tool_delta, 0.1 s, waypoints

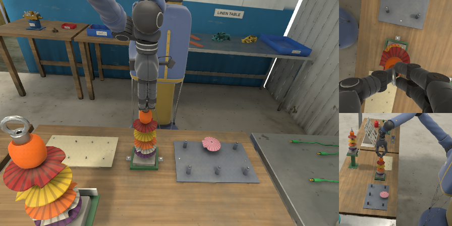R -47 362 530, 0 100 1, 17 1 -99, 0, tips 0 -12 175, 15 7 177, -15 10 178. Base. Camera 655, 5 60 80, 100 -9 0

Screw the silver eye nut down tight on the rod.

R501500501499499496500t500500499i500500499m500499499 B500500500
